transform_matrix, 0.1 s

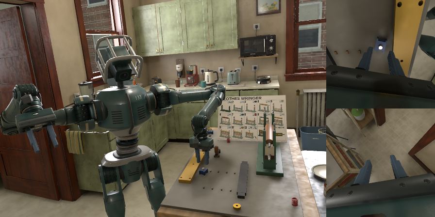R 531 -386 388, 62 17 -76, 26 -97 0, 45. L 348 283 79, 0 0 -100, -88 -48 0, 37. Base. Camera 1396 -335 655, -90 37 -23, 40 91 -10
right matrix: 0.738 0.259 0.623 0.531 0.198 -0.966 0.167 -0.386 0.645 0.000 -0.764 0.388; gripper: 0.045
left matrix: 0.483 -0.875 0.004 0.348 -0.875 -0.483 0.004 0.283 -0.002 -0.005 -1.000 0.079; gripper: 0.037
base: 0.000 0.000 0.000

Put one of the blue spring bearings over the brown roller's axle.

left matrix: 0.483 -0.875 0.004 0.348 -0.875 -0.483 0.003 0.283 -0.001 -0.005 -1.000 0.062; gripper: 0.033
